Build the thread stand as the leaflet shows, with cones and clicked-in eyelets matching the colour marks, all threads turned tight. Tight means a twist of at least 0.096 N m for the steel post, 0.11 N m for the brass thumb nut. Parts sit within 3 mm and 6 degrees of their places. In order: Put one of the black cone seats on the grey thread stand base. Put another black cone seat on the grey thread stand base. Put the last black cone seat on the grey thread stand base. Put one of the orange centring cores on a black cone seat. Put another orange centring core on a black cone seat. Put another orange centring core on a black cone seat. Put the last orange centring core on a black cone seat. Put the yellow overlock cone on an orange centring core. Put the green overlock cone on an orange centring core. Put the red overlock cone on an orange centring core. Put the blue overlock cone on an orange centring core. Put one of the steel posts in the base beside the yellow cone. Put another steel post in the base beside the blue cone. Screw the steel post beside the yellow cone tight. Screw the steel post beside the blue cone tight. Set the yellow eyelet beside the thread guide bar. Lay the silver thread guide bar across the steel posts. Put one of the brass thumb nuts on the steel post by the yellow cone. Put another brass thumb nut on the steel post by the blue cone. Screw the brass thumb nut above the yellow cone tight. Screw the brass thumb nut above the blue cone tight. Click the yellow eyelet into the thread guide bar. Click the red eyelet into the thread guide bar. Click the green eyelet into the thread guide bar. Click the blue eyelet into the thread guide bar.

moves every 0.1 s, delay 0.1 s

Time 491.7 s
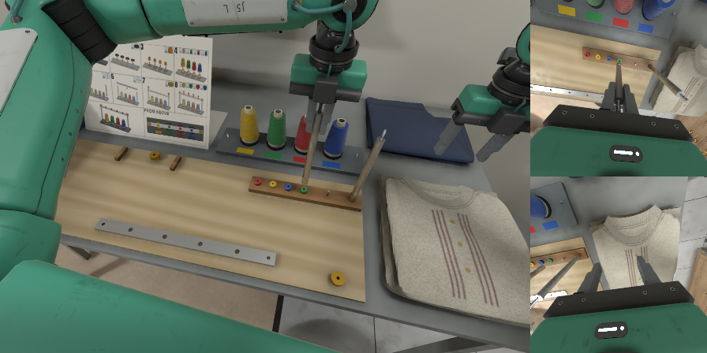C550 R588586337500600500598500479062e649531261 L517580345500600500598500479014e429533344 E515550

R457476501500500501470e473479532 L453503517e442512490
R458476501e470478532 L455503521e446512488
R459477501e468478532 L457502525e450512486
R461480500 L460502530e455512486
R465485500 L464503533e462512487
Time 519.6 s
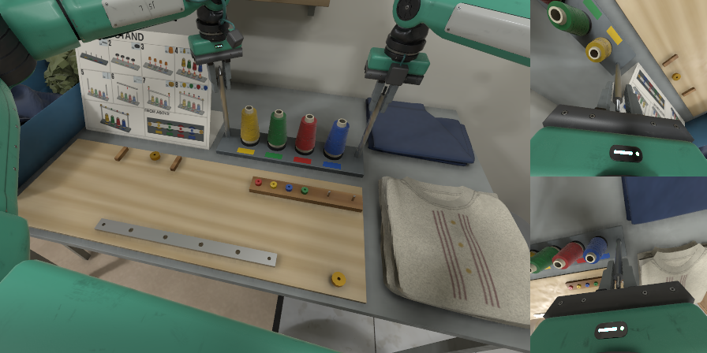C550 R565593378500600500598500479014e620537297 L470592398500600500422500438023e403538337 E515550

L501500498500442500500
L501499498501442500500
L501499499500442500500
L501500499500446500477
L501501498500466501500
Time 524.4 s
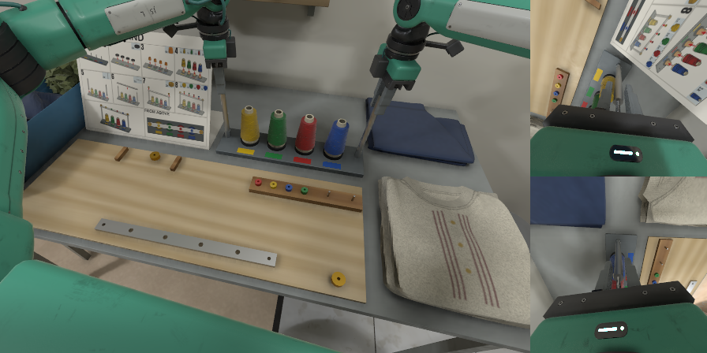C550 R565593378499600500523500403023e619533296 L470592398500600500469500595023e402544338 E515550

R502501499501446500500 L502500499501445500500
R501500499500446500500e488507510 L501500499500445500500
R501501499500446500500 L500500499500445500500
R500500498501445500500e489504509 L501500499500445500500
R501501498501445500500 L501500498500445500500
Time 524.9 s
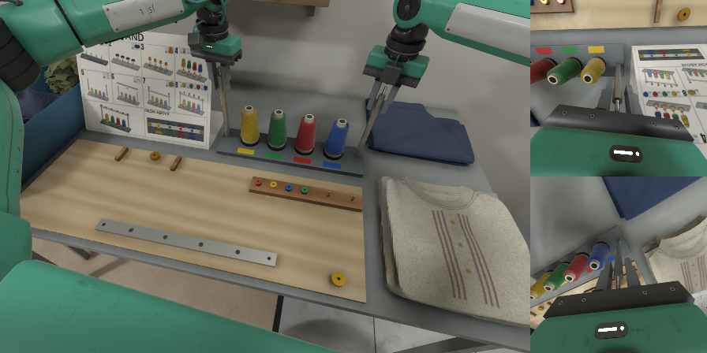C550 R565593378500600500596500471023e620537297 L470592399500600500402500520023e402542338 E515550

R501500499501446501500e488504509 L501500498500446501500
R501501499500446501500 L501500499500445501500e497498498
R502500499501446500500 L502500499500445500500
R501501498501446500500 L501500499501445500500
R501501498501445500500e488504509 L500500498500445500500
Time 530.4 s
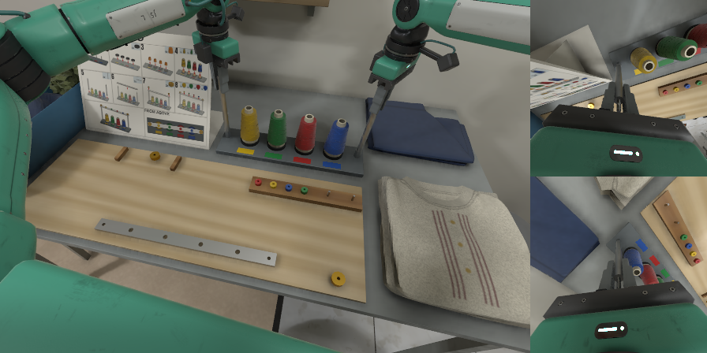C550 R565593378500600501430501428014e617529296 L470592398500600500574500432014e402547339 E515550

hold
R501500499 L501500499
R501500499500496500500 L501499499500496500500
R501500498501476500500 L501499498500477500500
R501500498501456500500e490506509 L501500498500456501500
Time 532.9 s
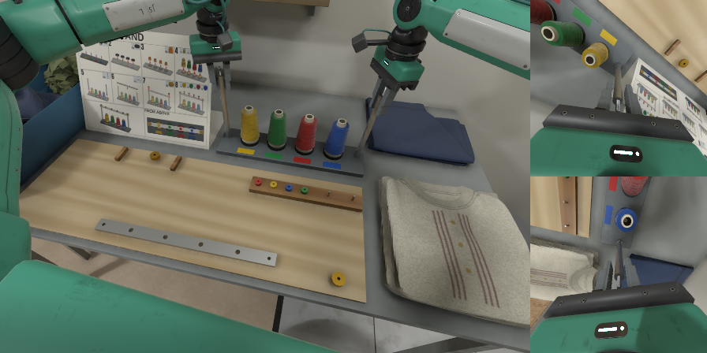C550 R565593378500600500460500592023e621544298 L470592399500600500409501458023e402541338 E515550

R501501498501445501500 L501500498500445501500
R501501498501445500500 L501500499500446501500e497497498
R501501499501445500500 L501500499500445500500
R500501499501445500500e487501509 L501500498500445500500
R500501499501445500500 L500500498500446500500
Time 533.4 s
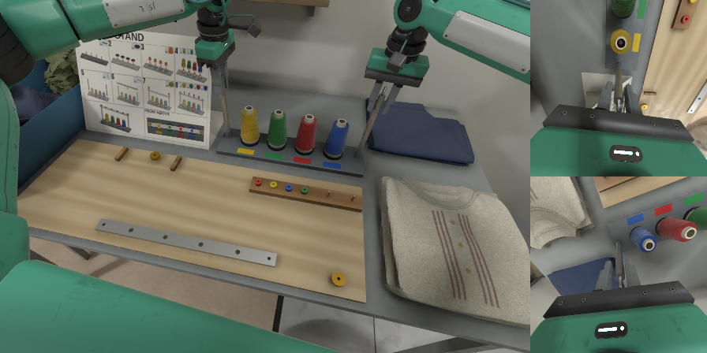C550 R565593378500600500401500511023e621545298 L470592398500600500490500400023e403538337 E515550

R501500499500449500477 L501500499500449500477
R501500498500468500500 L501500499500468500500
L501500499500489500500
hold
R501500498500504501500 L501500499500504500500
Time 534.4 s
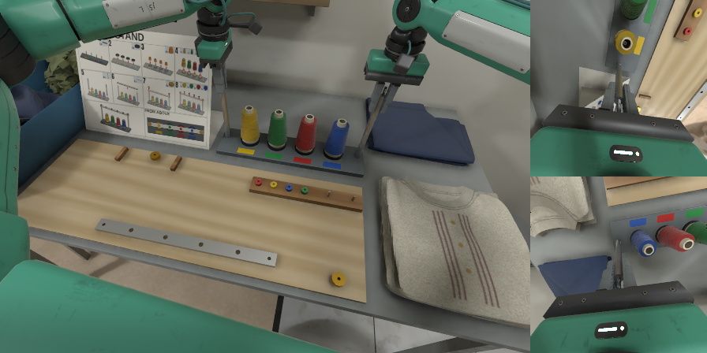C550 R565593378500600500404500527014e621545298 L470592399500600500474500404014e403539338 E515550

R502501498499555500500 L501500498500555500500
R502501498500555500500e488495507 L501500498500555500500
R502501498499555500500 L501500498500554500500
R502501498499555500500 L500500497500554500500
R502501498499554500500e487494507 L500500497500554500500
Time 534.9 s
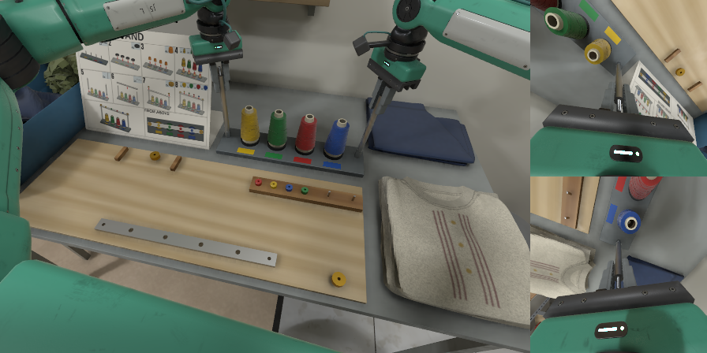C550 R565593378500600500486500599014e621543297 L471592399500600501401500484014e402541338 E515550

R502501498499554500500 L500500497500555500500
R502501498499555500500 L500500497500555500500e494504498
R502501497499555500500 L499500497500554500500
R502501497499555500500e487493507 L499500497500555500500
R502501497499555501500 L499500498500555501500
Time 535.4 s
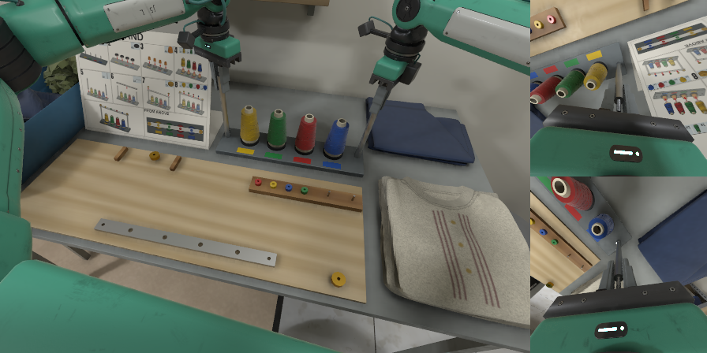C550 R565593378500600501572500570014e620541297 L471592398500600501429500570014e402542338 E515550

R502501497499555501500 L499500498500555501500
R502501497498555501500e486495508 L498500498500554501500
R501501497498555501500 L498500498500554501500
R501501497499555501500 L498500499500555501500
R501501497499554501500e487494507 L498500499500554501500
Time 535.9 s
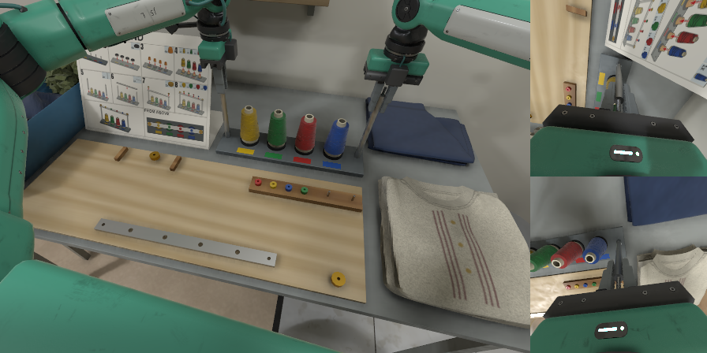C550 R565593378500600501593500463014e620537297 L471592398501600500536500593014e402545338 E515550

R501501497499554501500 L498500499500554501500
R501501497499555501500e486493507 L498500499500555501500e494504499
R501501497499555501500 L498500500500555501500
R501501497499555501500 L499500500500554500500
R500501498499555501500e486494507 L499500500500554500500
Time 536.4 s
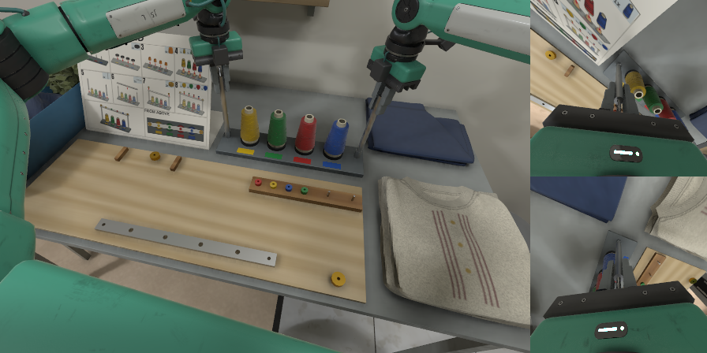C550 R565593378500600500515500401014e619534296 L471592398500600500599500517014e402546339 E515550

R500501498499555501500 L499500500500554500500
R500501498499555501500e485491507 L499500500500555500500e495503498
R500501498499551501500 L500500500500551500500
R500501498499531500500 L500500500500531500500
R501501498499511501500 L500500500500511500500
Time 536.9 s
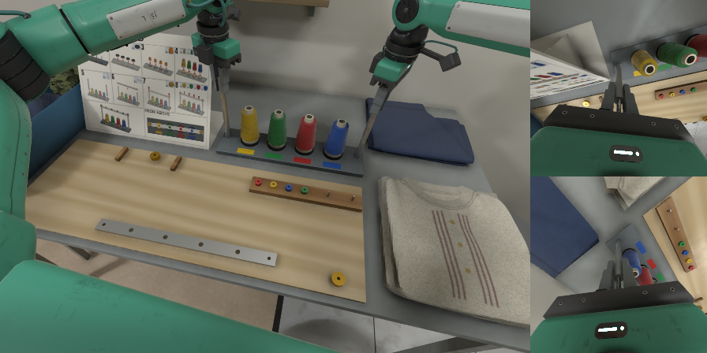C550 R565593378500600501434501425014e618530296 L470593398500600500577500436014e402547339 E515550

hold
hold
L500500499500500500500
hold
hold
hold
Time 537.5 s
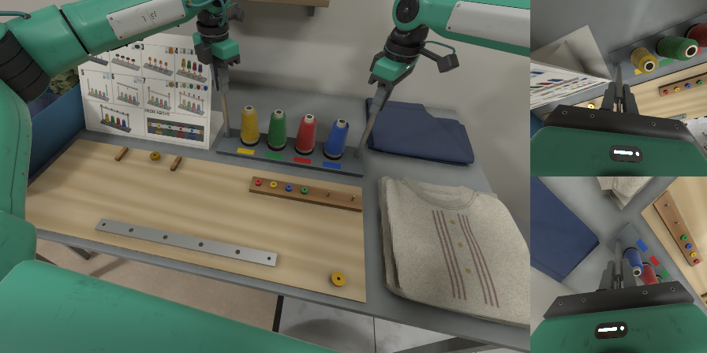C550 R565593378500600501431500428014e618530296 L470593398500600500573500432014e402547339 E515550

R501501498499500500510 L501500499500499500510
R501501498499500500509 L501500499500499500509
hold
R500500499500500501500 L501500498
R500500499500499501500 L501500498500498500500
R501500498500481500500 L501500499500481500500
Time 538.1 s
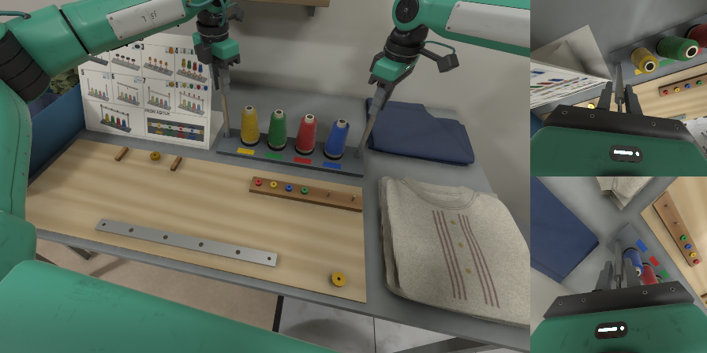C550 R565593378500600500431500428023e618530296 L470593398500600500574500433023e402547339 E515550

R501500498501459500500 L501500500500459500500
R502501498501448500500e490506509 L502500499500448500500
R502501499500446500500 L502500498500446501500
R501500499501445500500 L501500498500445501500
R500501498501445501500e490507509 L500501499501445500500e494500497
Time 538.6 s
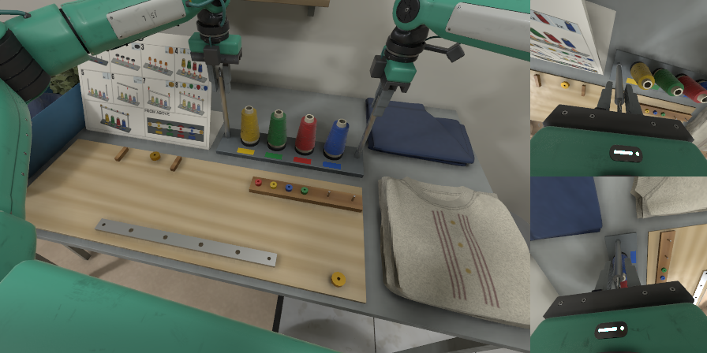C550 R565593378500600500506500400023e619535297 L470592398500600500600500509023e402547339 E515550

R501501498500445500500 L501500499501446500500
R501500499501445500500e488505510 L501499499500446500500
R501501499501446500500 L501500499500445500500
R502501498500446500500 L501501499500445500500
R501501498500445500500e488505509 L501500498500445500500
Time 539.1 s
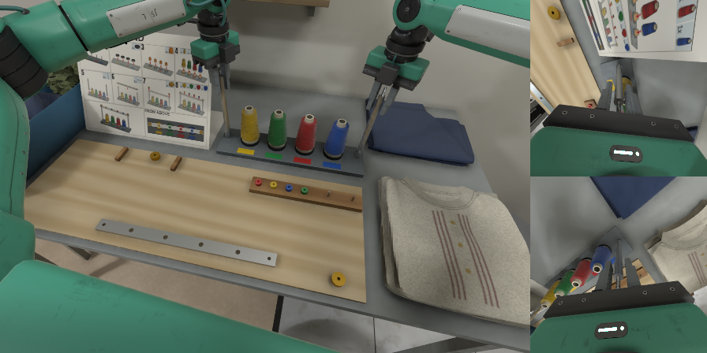C550 R565593378500600500589500455023e620539297 L470593399500600500543500590023e402545339 E515550

R501501499501445500500 L501500498501446500500
R501501498501445500500e488504509 L500500498501446500500e493498497
R501501498500445500500 L501500499500445500500
R501500499500445500500e488503508 L502499499500445500500
R501501499501446501500 L501500499500446500500
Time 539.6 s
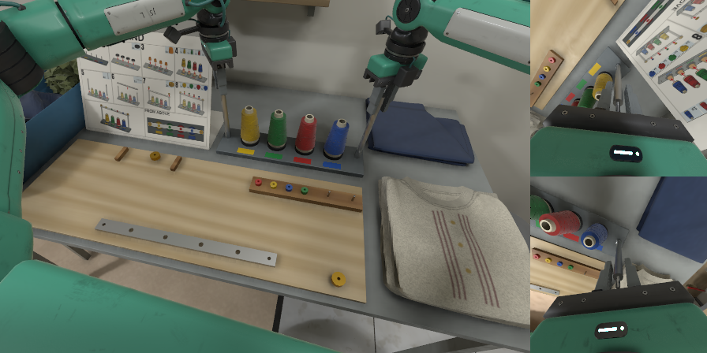C550 R565593378500600500583500556023e620541297 L470593399500600500443500582023e402543338 E515550

R501500499501446501500 L501500499500446500500
R501501498501445500500e488503509 L501500498500445500500
R500501499501445500500 L501500498500445500500
R501500499501445500500e487501509 L500500499500445501500
R501501498501445500500 L501501499500445501500e497497498
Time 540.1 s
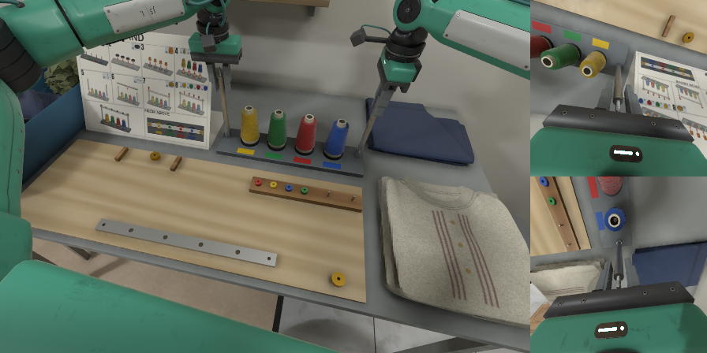C550 R565593378499600500494500600023e621543298 L470593399500600500400500493023e402542338 E515550

R501500498501445500500 L502500498501446500500
R501500498501445500500 L501499498501446500500
R501501499500445500500e486502510 L500500499500445500500
R501502499500445500500 L501500499500445500500
R501500499501445501500e488502509 L501500499500445500500
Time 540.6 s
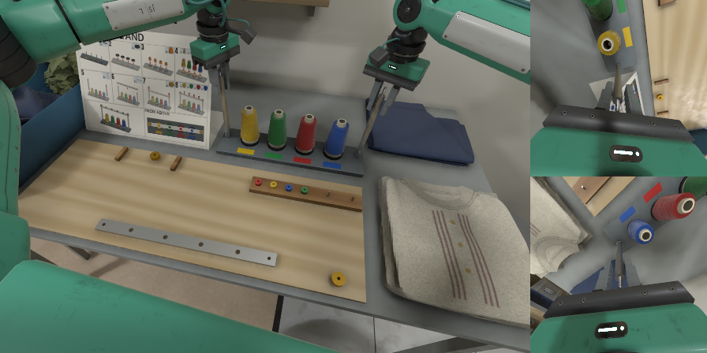C550 R565593378500600499411500545023e621546298 L470593399500600500456500410023e402539338 E515550

R501500498501445501500 L501500499500445500500
R501500498501447500477e488500508 L501500498500447500477
R501501499501465500500 L501500498500465500500
R501501499500486500500 L501500499500486500500
hold
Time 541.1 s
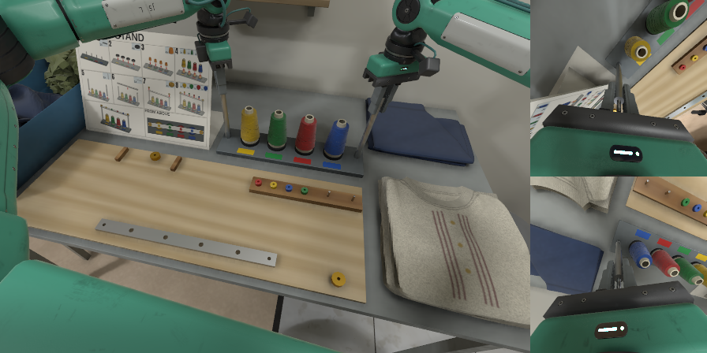C550 R565593378500600500407500463014e621547298 L470593399500600500537500407014e403538337 E515550

R501501499500502501500 L501500499500502500500
R501501499500519501500 L501500499500519500500
R501501499500541501500e488498508 L501500499500541500500
R501501499500552501500 L501500499500552500500e495506499
R501501499500555500500 L501500499500554500500
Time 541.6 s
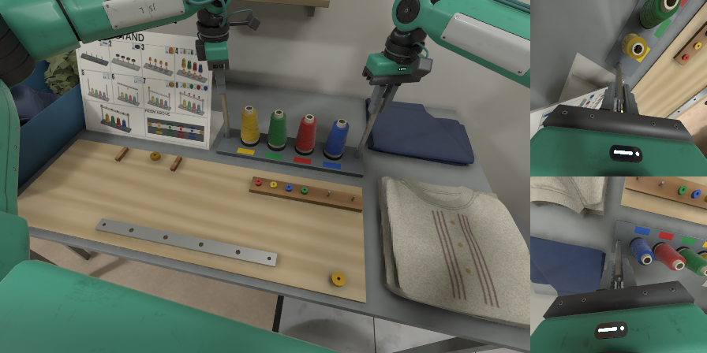C550 R565593378500600500400500502014e621546298 L470593399500600500498500400014e403539338 E515550

R502501499499555500500e487496508 L501500498500554500500
R502501499499555501500 L501500498500554500500
R502501499500555500500e488495507 L501500498500555500500
R502501499499555500500 L501500498500555500500
R503501498499555500500e487495508 L500500497500555500500
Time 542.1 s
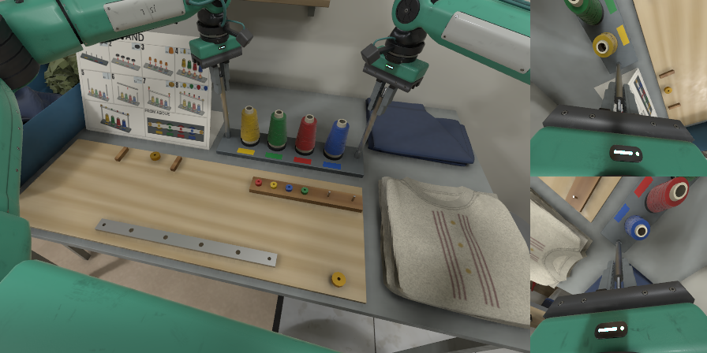C550 R565593378500600500443500582014e621545298 L471593399500600500418500442014e403541338 E515550

R503501498499555500500 L500500497500555500500
R503501498499555500500e487493507 L500500497500554500500
R503501498499556500500 L500500497500554500500
R503501497499555500500 L499500497500554500500e493506498
R503501497499555500500 L499500497500555500500
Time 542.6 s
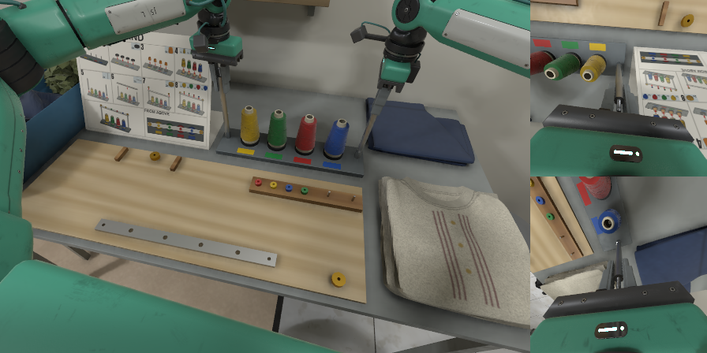C550 R565593378500600501552500586014e621541297 L471593399500600501414500551014e402543338 E515550

R503501497499555500500e487496508 L499500497500555500500
R502501497499555501500 L498500498500554501500
R502501497498555501500e486494508 L498500498500554501500
R502501496498555501500 L498500498500554501500
R501501496499555501500e487494507 L498500499500555501500e494504498
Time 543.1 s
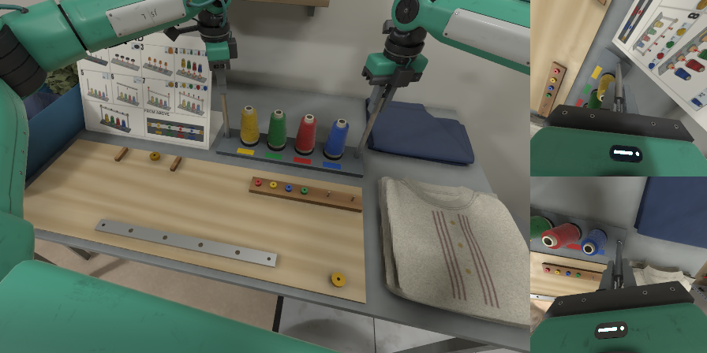C550 R565594378500600501600500509014e620539297 L471593398500600500490500600014e402545338 E515550

R501501496499555501500e486493508 L498501499500555501500
R501501497498555501500e486494507 L498501499500554500500
R501501497499555501500 L498501499500554500500
R500501497499555501500 L498501500500555500500
R500501497499555501500e487494507 L499501500500555500500
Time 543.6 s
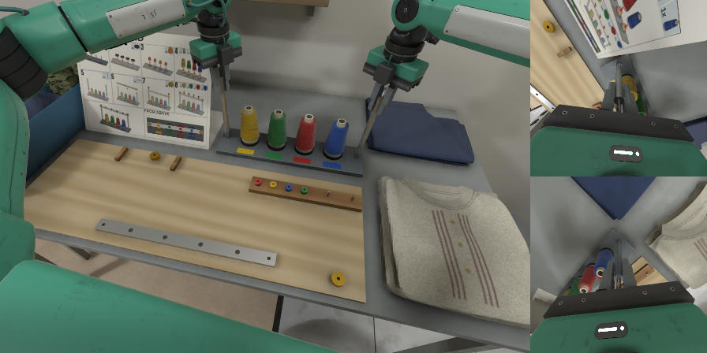C550 R565593378500600501558500418014e619536297 L471593398500600500581500559014e402546339 E515550

R500501497499555501500 L499501500500554500500
R500501498499556501500e486493507 L499501500500554500500
R500501498499555501500 L500501500500554500500
R500501498499553501500e485492507 L500501500500553500500e495503498
R500501498499536501500 L500501500500536500500
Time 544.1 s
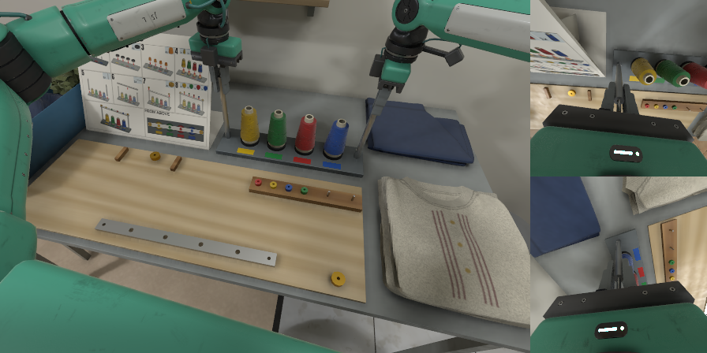C550 R565594378500600500449500414014e618531296 L470593399500600500587500450014e402547339 E515550

R500501498499514501500 L500501500500514500500
hold
hold
L500500499500500500500
hold
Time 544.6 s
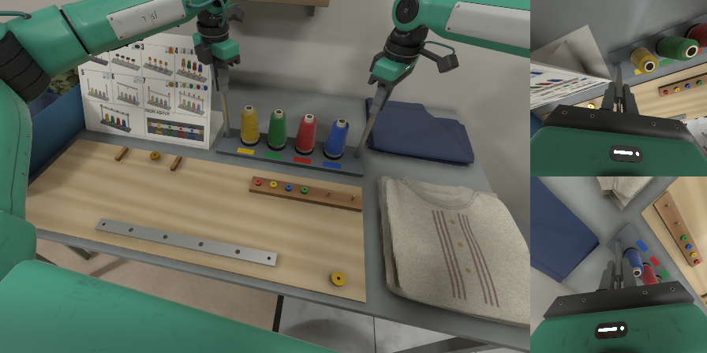C550 R565594378500600501431500428014e618531296 L470593399500600500573500432014e402547339 E515550

hold
hold
R500501498499500501510 L501500499500499500510
R500501498499500501509 L501500499500499500509
hold
R502501499500485500500 L501500499500485500500
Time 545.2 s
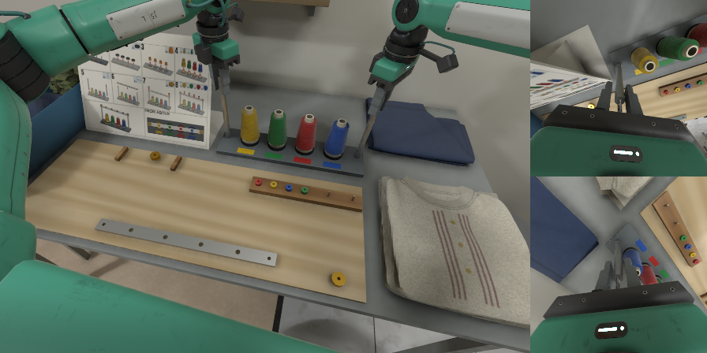C550 R565594378500600500431499428023e618531296 L470593398500600500573500432023e402547339 E515550

R502500499501463500500 L501500499500463500500
R501500498501450500500e490507509 L502501499500450500500
R501501498500446500500 L502501499500447501500
R501501499500445501500e489506509 L501500498500446501500
R502501499500445501500 L501500498501446500500
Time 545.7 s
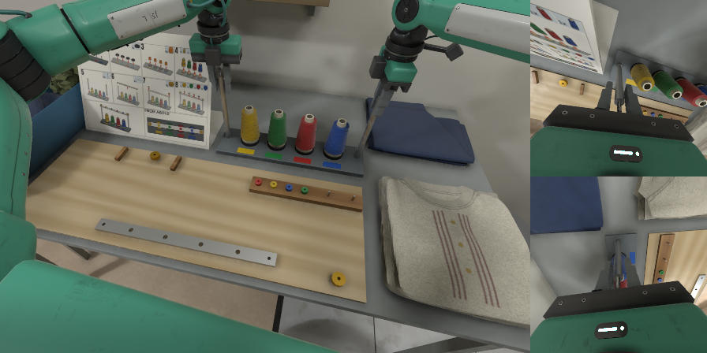C550 R565594378499600500513500401023e619535297 L470593399500600500599500513023e402546339 E515550

R501500499501445500500 L500500499501446500500e492500496
R501501498501445500500 L500500499500446500500
R501501498501445500500e489505509 L501500499500446500500
R502501499501445500500 L502500499500446500500
R501500499501445501500e488505510 L501500498500446500500
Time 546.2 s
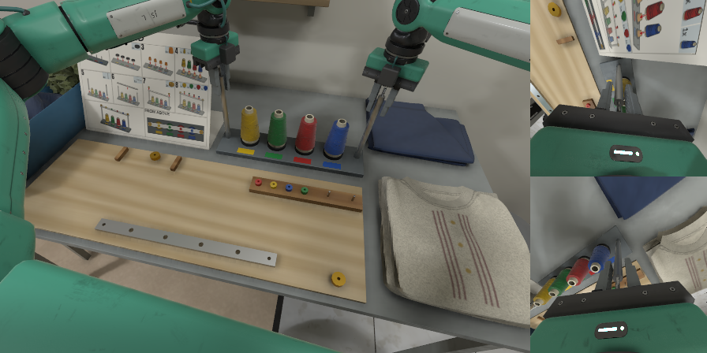C550 R565594378500600500592500461023e620538297 L470593399500600500540500592023e402545339 E515550

R501501498500445500500 L501500498501446500500
R501500498501445500500e488504509 L501500499501446500500e494499497
R500500498501446500500 L501500499500447500500
R501501499501446500500e488503509 L501500498500447500500
R501501499500445500500 L501500499500446500500
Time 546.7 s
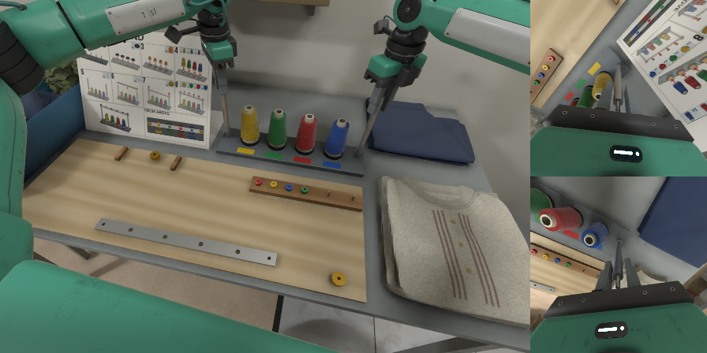C550 R565594378500600500580500560023e621541297 L470593399500600500443500582023e402543338 E515550

R501500499500445500500 L501500499500446500500
R501501498501446500500e488503509 L501500498500447500500
R501501498501445500500 L501500498501446500500
R501500498501445500500e488502509 L501499499501446501500e495498497
R501501499501446501500 L501500499500447500500
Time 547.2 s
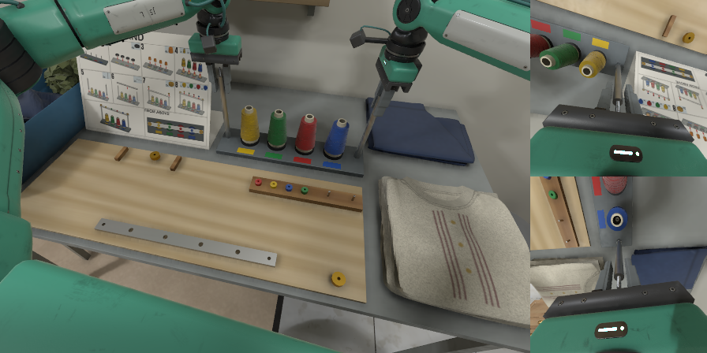C550 R565594378500600500498500600023e621543298 L470593398500600501400500503023e402543338 E515550

R501501499501445501500e488502509 L501500499500446500500
R501501499500445500500 L501500499500460500500
R500500498501445500500 L501500498500482500500
R501501498501445500500e488503509
R502501499501445500500
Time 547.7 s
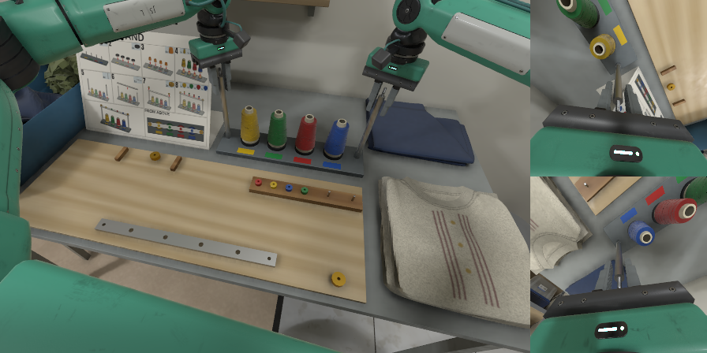C550 R565594378499600500413500549023e621546298 L470593398500600500420500440023e402541338 E515550

R501501499501445500500e487500509 L501500499
R500501498501446500477 L501500499500500500477
R500500498500460500500
R502500499500482500500
hold
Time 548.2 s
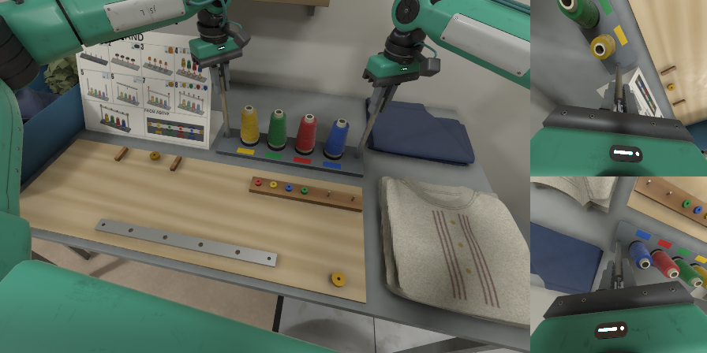C550 R565594378500600500407500462014e621547298 L470593399500600500420501440014e402541338 E515550

hold
R501500498500515501500e488497508 L500500498500516500500
R501500498500538501500 L500500498500540500500
R501501498499552501500e488495507 L500500498500554500500
R502501499499555501500 L500500498500558500500e494505498
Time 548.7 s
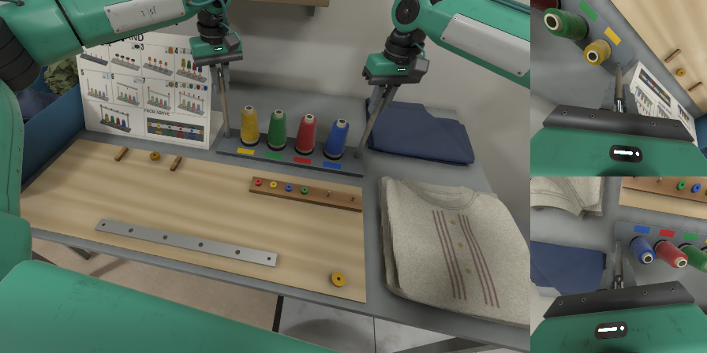C550 R565594378500600500400500508014e621546298 L470593399500600500401500486014e402542338 E515550

R502501498499555501500 L500500498500559500500
R502501498499555500500 L500500498500559500500
R502501498499556501500e487497509 L499500498500559500500
R502501498499556501500 L499500498500558500500
R502501498499555500500e487496508 L499500498500558500500
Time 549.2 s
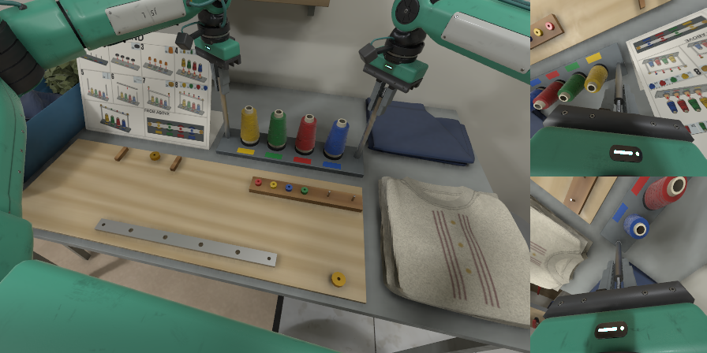C550 R565594378500600500457500590014e621545298 L471593399500600500443500582014e402544338 E515550

R502501498499556500500 L499500498500559500500
R502501498499556500500e487494507 L499500498500559500500
R502501498499556500500 L499500499500559500500e494505498
R502501498499556500500 L499500499500559500500
R502501497499556500500 L499500499500559500500
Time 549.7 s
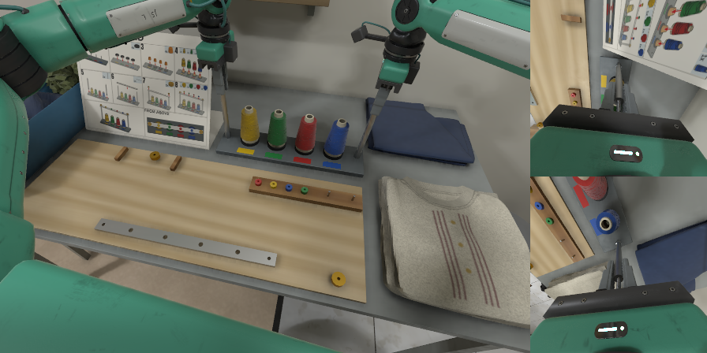C550 R565594378500600501557499582014e620542297 L471593398500600500548500588014e402545339 E515550

R502501497499555501500e488495507 L499500499500559500500
R502501497499555501500 L499500499500559500500
R502501497499556501500 L499500499500551500500
R502501497498556501500e487494508 L499500499500539500500e495503498
R501501497498555501500 L499500499500532500500
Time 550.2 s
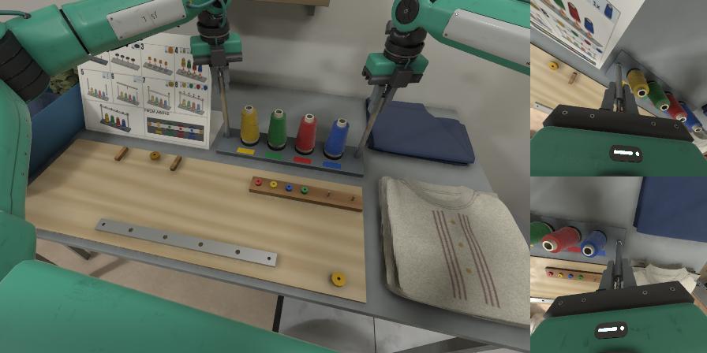C550 R565594378500600501600500492014e620539297 L470593398500600500599500510015e402547339 E515550

R501501497499555501500 L500500498500531500500
R501501497499556501500e487495507 L500500498500523500500
R501501497499556501500 L500500498500511500500
R501501497499555501500e486492507
R501501497499555501500
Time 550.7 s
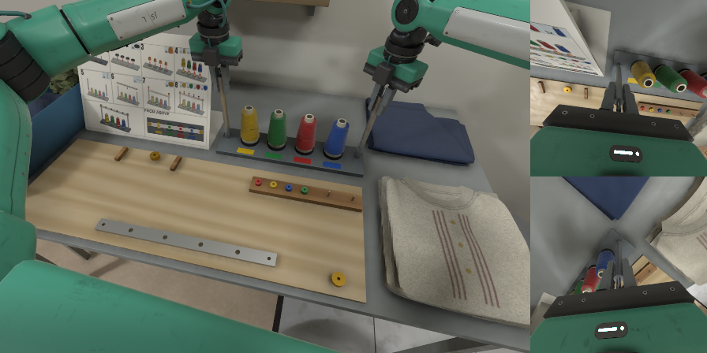C550 R565594378500600500543500410014e619536297 L470593398500600500598500479014e402547339 E515550

R500501498499555501500
R500501498499556501500e485493508
R500501498499541501500
R501501498499518501500
hold
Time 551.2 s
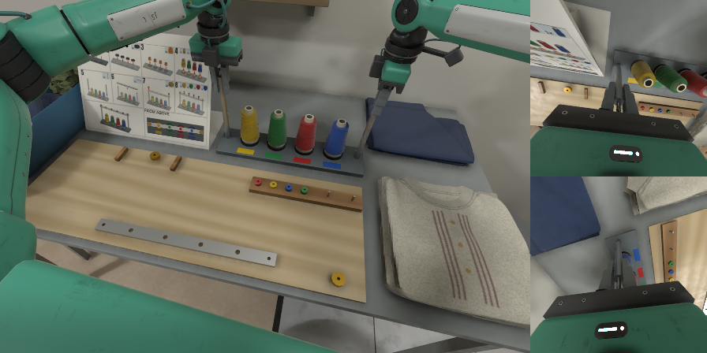C550 R565594378500600500466500406014e619533296 L470593399500600500598500479014e402547339 E515550

hold
R500501498500500501510
R500501498500500501509
hold
R501500498
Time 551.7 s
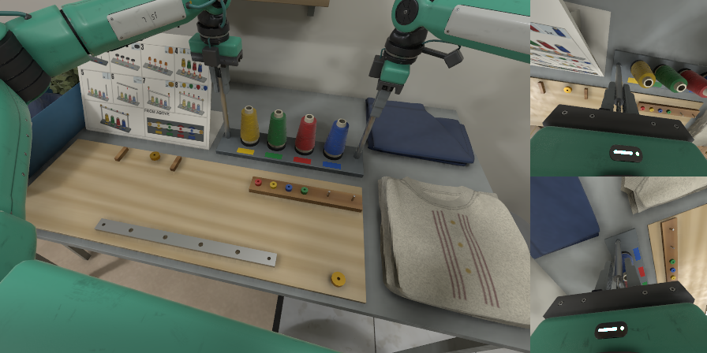C550 R565594378500600500466500406023e619533296 L470593399500600500598500479014e402547339 E515550

R501500498500495500500
R501500499500477500500
R501500499500460500500e488505509
R501501498500453500500
R501500498501456500477
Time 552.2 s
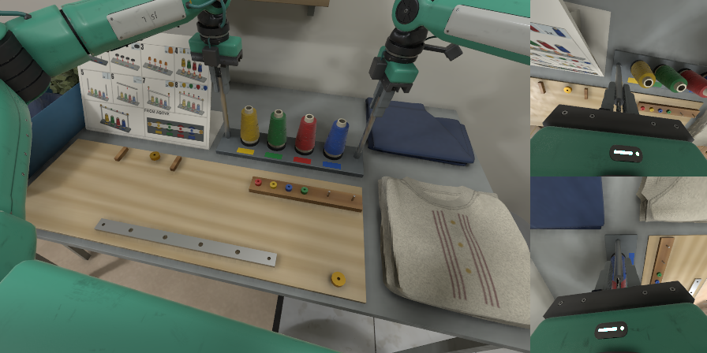C550 R565594378500600500516500401023e619535297 L470593399500600500598500479014e402547339 E515550

R501501499501474500500
hold
hold
R501501498500502500500
R501501498500511500500e487495507
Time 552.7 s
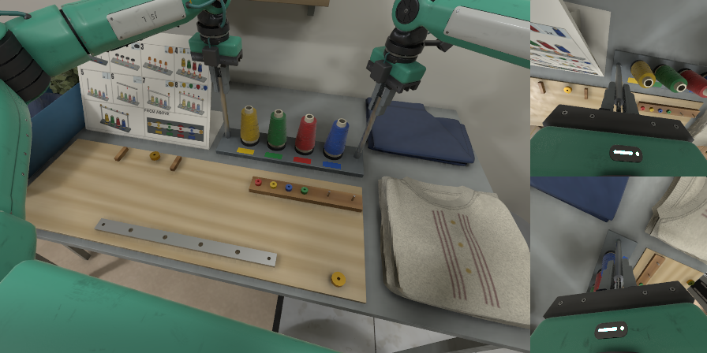C550 R565594378500600500537500407014e620537297 L470593398500600500598500479014e402547339 E515550

R501501498500520500500
R501501498500525500500
R501501498499528500500
R501501498499530500500
R501500498499527500500e486494507
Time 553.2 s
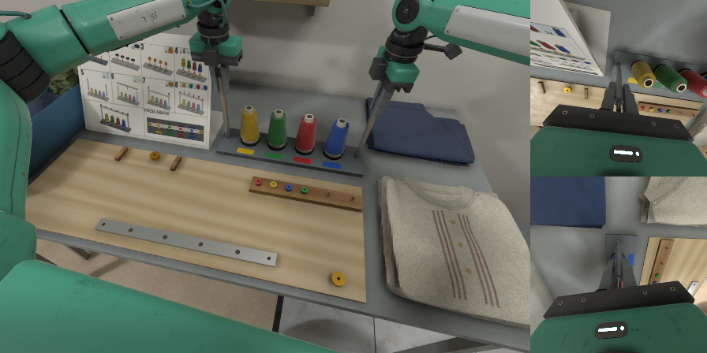C550 R565594378500600500490500400014e619535296 L470593398500600500598500479014e402547339 E515550

R501500498499516500500
hold
hold
R500500498500500500518 L500500499500501500518
hold
